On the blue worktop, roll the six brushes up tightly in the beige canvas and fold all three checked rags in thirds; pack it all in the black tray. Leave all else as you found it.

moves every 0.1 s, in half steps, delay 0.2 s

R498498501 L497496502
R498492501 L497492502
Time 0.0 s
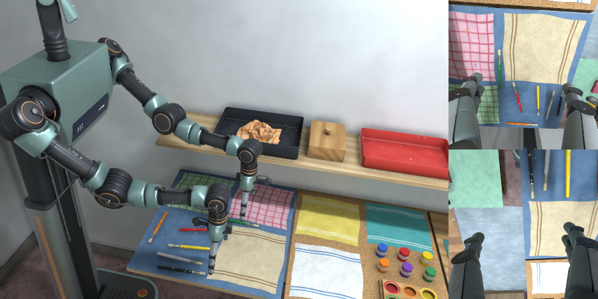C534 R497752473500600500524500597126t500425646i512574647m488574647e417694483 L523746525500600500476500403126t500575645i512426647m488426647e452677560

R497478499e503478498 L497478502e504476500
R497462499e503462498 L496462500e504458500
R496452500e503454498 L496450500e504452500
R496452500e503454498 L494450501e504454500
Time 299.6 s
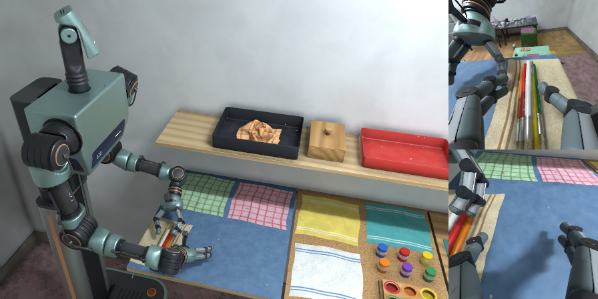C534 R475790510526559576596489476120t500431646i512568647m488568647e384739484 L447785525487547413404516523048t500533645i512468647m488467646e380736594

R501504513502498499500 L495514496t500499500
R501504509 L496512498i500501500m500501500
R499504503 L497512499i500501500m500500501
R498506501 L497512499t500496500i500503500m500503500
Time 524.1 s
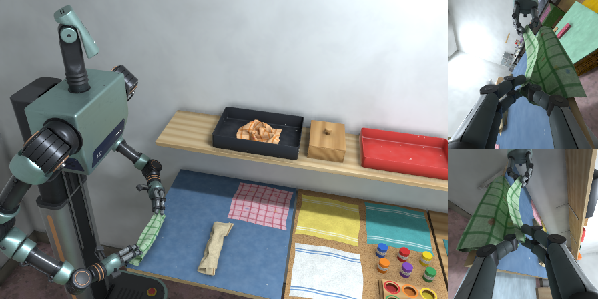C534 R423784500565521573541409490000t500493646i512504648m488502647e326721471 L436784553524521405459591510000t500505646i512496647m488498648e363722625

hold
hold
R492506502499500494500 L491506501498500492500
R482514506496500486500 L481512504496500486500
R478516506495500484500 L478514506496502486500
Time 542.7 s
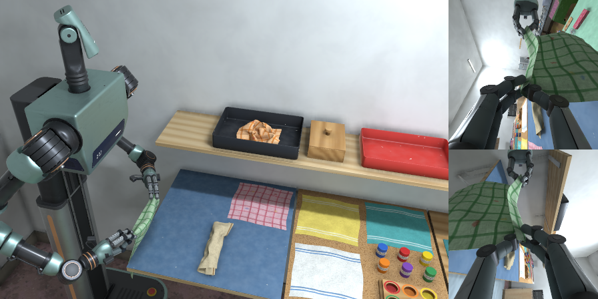C534 R420762501569505572509400498000t500493646i512504648m488501646e317712466 L433762554527505404491600502000t500505646i512497647m488498647e357713632

R514458496497500488500 L511456496496500486500
R516456495497500488500 L514456496497498488500
R516458495497500488500 L519458496496498489500
R519460496497502488500 L519462496497500490500
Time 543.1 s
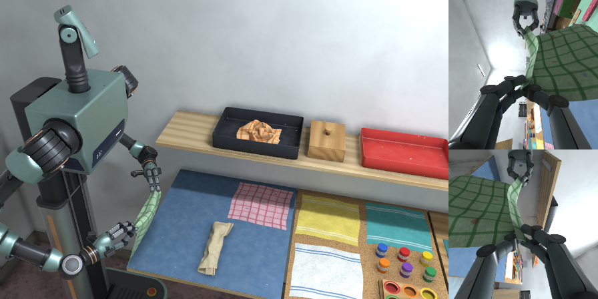C534 R423752500569499572499400500000t500493646i512504648m488501646e317710462 L436752553528499404502600500000t500505646i512497647m488498647e357711635

R520462495498502489500 L520462495497500490500
R519468496498500492500 L519468496498500492500
R517474497499500494500 L519472496498500492500
R516478495500500496500 L516478495
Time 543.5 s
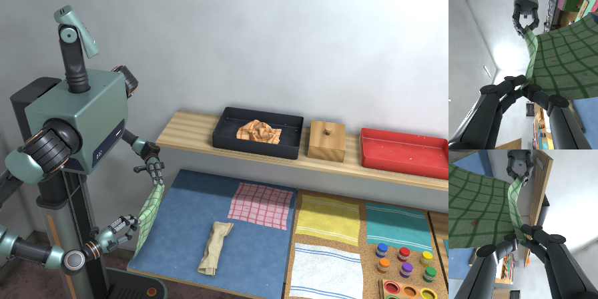C534 R427744499569496572491400502000t500493646i512504648m488501646e317709459 L440745552528495404509600498000t500505646i512497647m488498647e360711638

R516482495500500496500 L514484496498500497500
R514486496 L514486496500500496500
R514488496499500498500 L514486496
R514488496498500497500 L514488496499500498500
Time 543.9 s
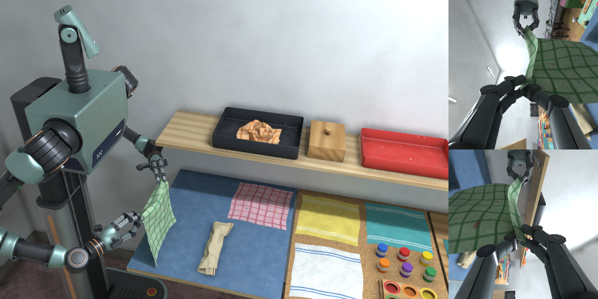C534 R430740499569494572488401503000t500493646i512504648m488501646e319710456 L443741552527494404512599497000t500505646i512497647m488498647e362712639

R512490497 L512490497
R508494498 L508494498499500498500
R506496499 L506496499
hold
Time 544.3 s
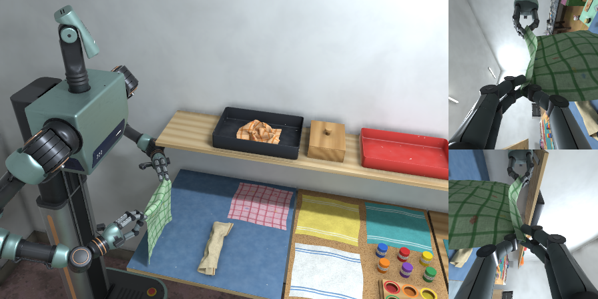C534 R433739498569493572487401504000t500493646i512504648m488501646e320710455 L445739551527493404513599496000t500505646i512497647m488498647e364713639

R500500500
R498506501 L498506501
R497512502 L496512500
R494516501 L492516502
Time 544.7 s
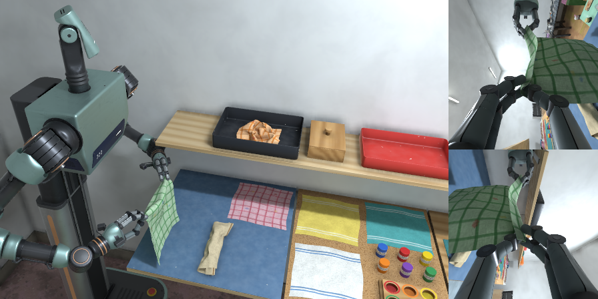C534 R433739498569493572487401504000t500493646i512504648m488501646e320711455 L446739551527493404514599496000t500505646i512497647m488498647e364713639

R489518502 L490518503
R486518504 L488520503
R482518506 L483518503501500502500
R478518506501500502500 L478516506
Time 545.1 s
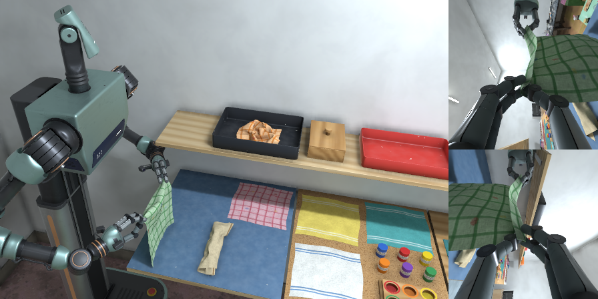C534 R431743498569493572487401503000t500493646i512504648m488501646e320711458 L444743551527493404514599496000t500505646i512497647m488498647e362714637

R475518505502500503500 L474518508502500503500
R473516506500500504500 L474518508
R473516506500500504500 L473518506500500504500
R472518507 L472516507500500504500
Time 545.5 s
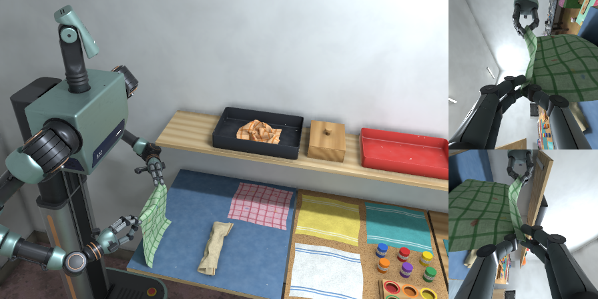C534 R425747500569494572489401503000t500493646i512504648m488501646e317710461 L438747553528494404512599497000t500505646i512497647m488498647e359711636

R472518507502498503500 L472516507502500503500
R470516508500498504500 L469516506502500503500
R470516508500500504500 L467516507500500504500
R467516507 L467516507500502504500
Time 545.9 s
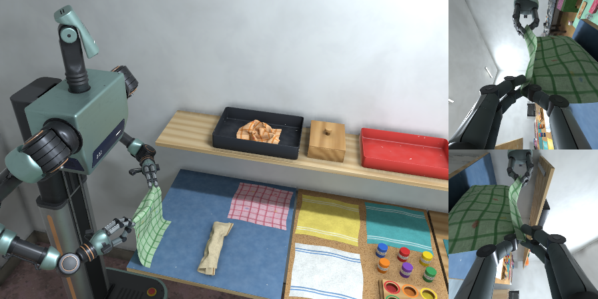C534 R419751501569496572491400502000t500493646i512504648m488501646e314707463 L432751554528496404509600498000t500505646i512496647m488498647e355708635

R469514506502500503500 L470516508
R473512506500500504500 L473514506501500502500
R476510507 L478510506502500503500
R478510506 L480510505
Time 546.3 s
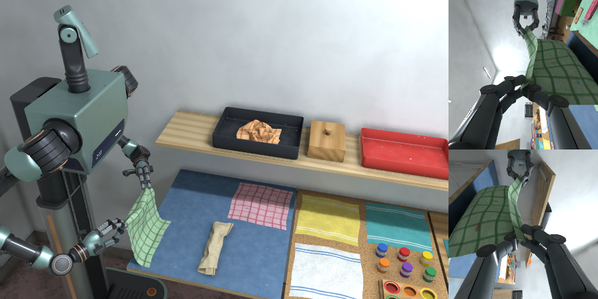C534 R412754503569497572494400501000t500493646i512504648m488501646e312704465 L425754556528497404506600498000t500505646i512496647m488498647e352706635

R482508506501500502500 L482508506
R486508504 L484506505499500503500
R486508504501500502500 L486506504
R486506504 L486506504
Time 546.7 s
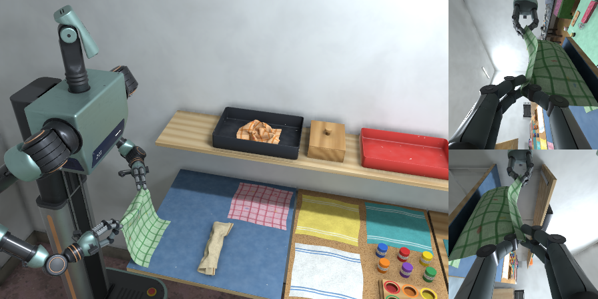C534 R408756504569498572495400501000t500493646i512504648m488501646e310703467 L420756557527498404505600499000t500505646i512496647m488498647e350704635

R488506503 L488506503
R489504502 L490506503
R492502502499498503500 L492504502501500502500
hold
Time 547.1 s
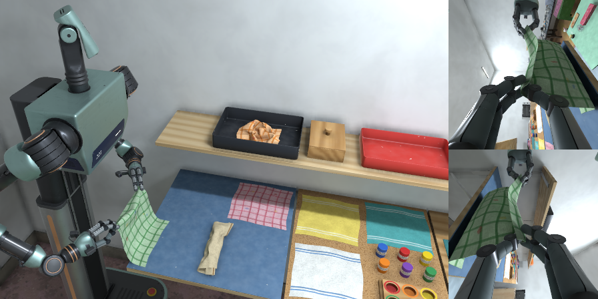C534 R404757505569498572496400501000t500493646i512504648m488501646e309702468 L417758558528498404504600499000t500505646i512496647m488498647e349703634

R502500499500500500500
hold
hold
hold
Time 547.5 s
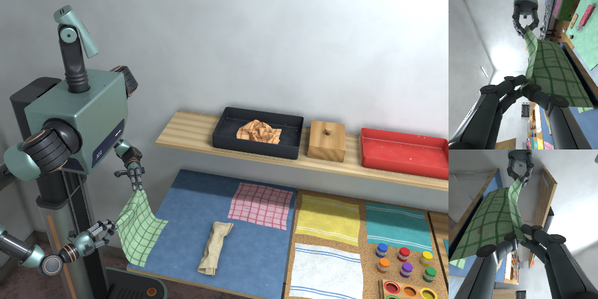C534 R404758505569498572496400501000t500493646i512504648m488501646e309701468 L417758558528498404503600499000t500505646i512496647m488498647e349702634

hold
R504504500502500503500 L504504500502500503500
R508508498502500508500 L508508498502500508500
R511510498503500512500 L510508497502500511500
R514508496504500514500 L514508496503500512500
R519506496504500514500 L519508496505500516500
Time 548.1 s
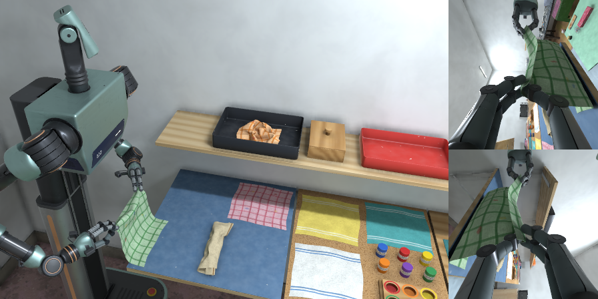C534 R405759505569500572500400500000t500493646i512504648m488501646e310702468 L418759558528500404500600500000t500505646i512496647m488498647e349703634

R524506493503500517500 L525506495506500518500
R530506492505500520500 L530506492505500520500
R534506492506500522500 L534504492506500522500
R536506491506500522500 L536506491506500522500
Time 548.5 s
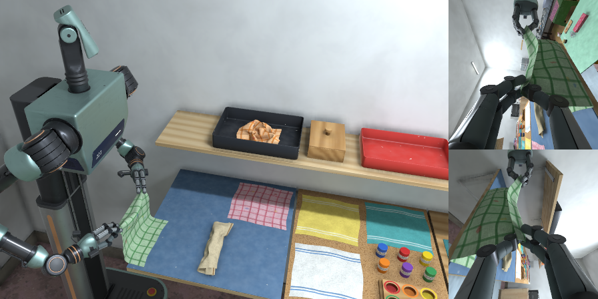C534 R409761504569507572512401497000t500493646i512504648m488501646e311704466 L422761557527506404488599503000t500505646i512496647m488498647e351705635

R534506492504500523500 L534508492506498522500
R534508492505502520500 L534508492505498520500
R533512493504502519500 L533510493504500519500
R533516493504500519500 L533514493504500519500
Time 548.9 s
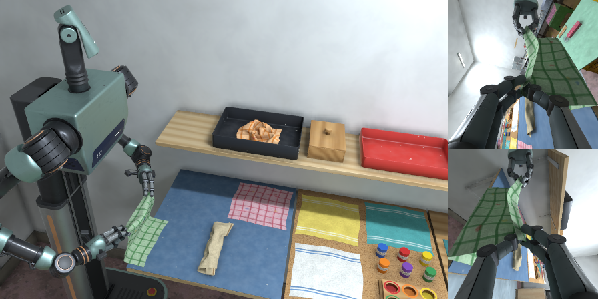C534 R416762502567515573529404493000t500493646i512504648m488501646e314707463 L429762555526515405471596507000t500505646i512496647m488498647e355708635

R533516493504500519500 L533518493506500518500
R530518492505500516500 L531520494505500516500
R527518494504500514500 L527518494504500514500
R525520495504500514500 L524520493504500514500
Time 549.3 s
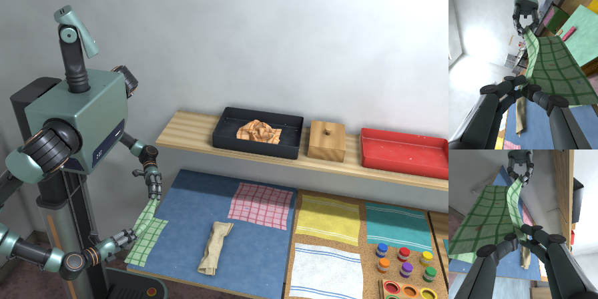C534 R423766500565521573541409490000t500493646i512504648m488501646e319712463 L436766553523521405459591510000t500505646i512496647m488498647e360714634

R522520494503500512500 L522520494504500511500
R519522496503500510500 L519522496503500510500
R512522497501500506500 L512522497502500508500
R506522499500500504500 L506522499
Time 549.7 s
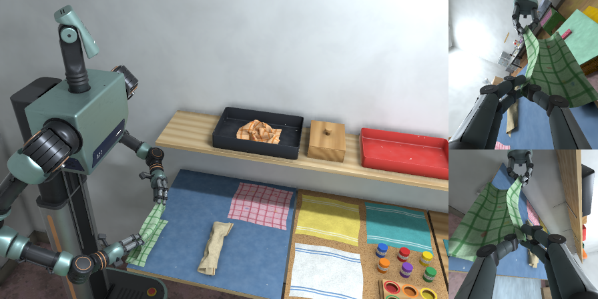C534 R428770499562526574549414488000t500493646i512504648m488501646e324717464 L441771552521525406451586512000t500505646i512496647m488498647e364719631

R502520499 L502520499
R500520500 L500520500
R500520500 L500520500
R496518500499500498500 L496518500499500498500
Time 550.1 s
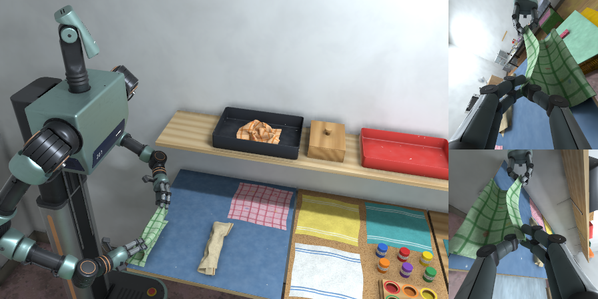C534 R429775499562527574552415487000t500493646i512504648m488501646e326720466 L442775552520527406449585513000t500505646i512496647m488498647e365721628

R492516502498500497500 L492516502
R488514503500500496500 L489516504500500496500
R484514505500500496500 L484514505499500494500
R482514506498500497500 L481512504
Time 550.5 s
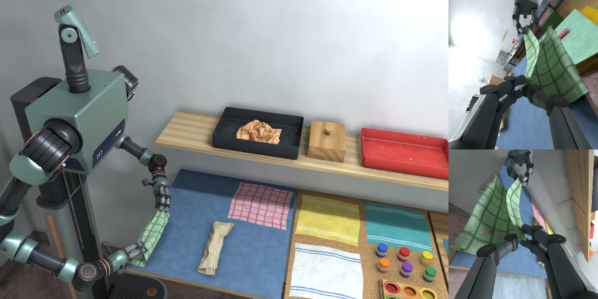C534 R428779499562526574550414488000t500493646i512504648m488501646e326721468 L441779552521526406450586512000t500505646i512496647m488498647e365722627

R481512504498500497500 L481512504498500497500
R481510504500500496500 L480510505500500496500
R481508504500500496500 L481508504500500496500
R488504503 L489504504
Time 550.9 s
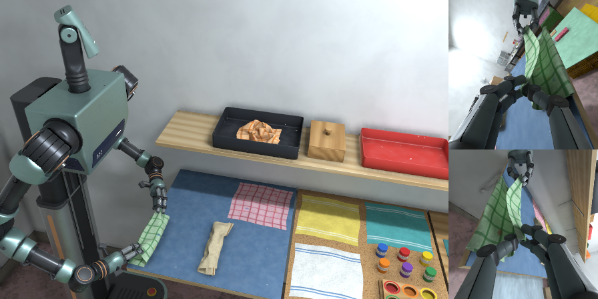C534 R424782500563525574547413489000t500493646i512504648m488501646e325720470 L437782553522524405453588511000t500505646i512496647m488498647e363721626

R497500502499500498500 L497502502
hold
hold
R494504501 L496502500
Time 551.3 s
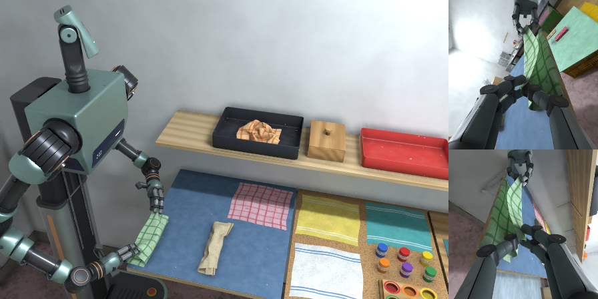C534 R422783501564523573545412489000t500493646i512504648m488501646e325720470 L435783554522524405454588511000t500505646i512496647m488498647e362720626

R488506503 L488506503
R486508504 L486508504
R488508503 L489506504
R489508502 L490506503
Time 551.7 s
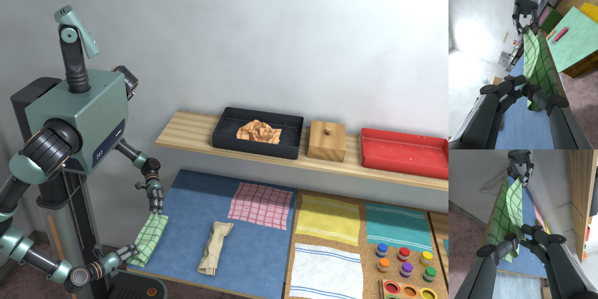C534 R420784501564523573545412489000t500493646i512504648m488501646e324719471 L433784554522524405454588511000t500505646i512496647m488498647e361720626

R494504501t500517491 L492506502t500483491m500514493
R500496500t500510494i500492495m500496496 L500496500t500490494i500507496m500507495
R505488497t500505497i500497497m500501498 L506486499t500496497i500502498m500501497
R506488490t500491499i500510499m500514500 L510488506t500510500i500489500m500487499
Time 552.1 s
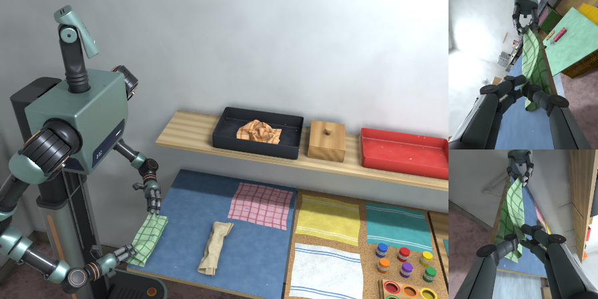C534 R418785501564523573545412489000t500493646i512504648m488501646e323719471 L431786555522524405454588511000t500505646i512496647m488498647e361719626

R502492483t500496500i500504499m500507501 L509494516t500504501i500496501m500494500
R497494474498502501500t500488501i500512500m500515501 L510494524500498500500t500513501i500488500m500486500
R494496469t500495501i500505501m500506501 L509496532502496499500t500505500i500496500m500495500
R492498470498504501500t500488500i500512500m500512500 L505498529502496499500t500511500i500489500m500488500
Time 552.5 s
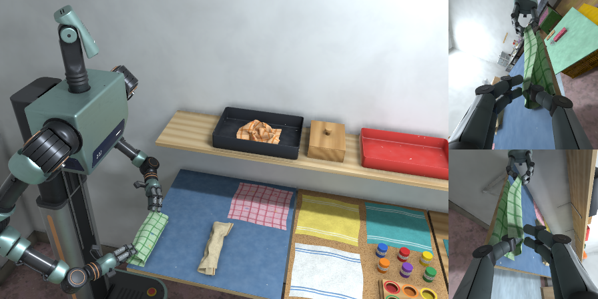C534 R419783499564524573546412489004t500489645i512510646m488510646e323717467 L433783557522524405454588511003t500510646i512490647m488491646e362718630

R491498477t500497500i500504500m500503500 L501498522502496499500t500503500i500497500m500497500
R491500489497504499500t500491500i500509500m500509500 L496500514502496499500t500510500i500490500m500490500
R490504499497506499500t500497500i500504500m500504500 L493504508502496499500t500503500i500496500m500497500
R486506504498506501500t500494500i500506500m500506500 L487508505502494499500t500507500i500492500m500493500
